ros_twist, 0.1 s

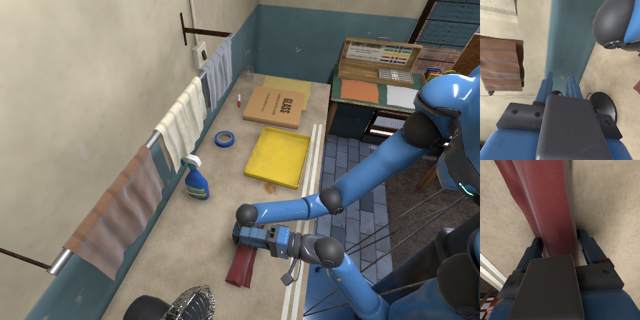R 543 31 856, 0 0 -100, 100 -6 0, 76. L 520 139 1161, 98 -3 -18, -18 1 -98, 30. Base. Camera 449 448 1845, 18 -64 -75, -97 -26 -1

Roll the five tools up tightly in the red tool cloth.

right_twist: {linear: {x: 0.000, y: 0.000, z: 0.000}, angular: {x: 0.00, y: 0.00, z: 0.00}}
right_gripper: {position: 0.073}
left_twist: {linear: {x: 0.000, y: 0.000, z: 0.000}, angular: {x: 0.00, y: 0.00, z: 0.00}}
left_gripper: {position: 0.030}
cmd_vel: {linear: {x: 0.000, y: 0.000}, angular: {z: 0.00}}
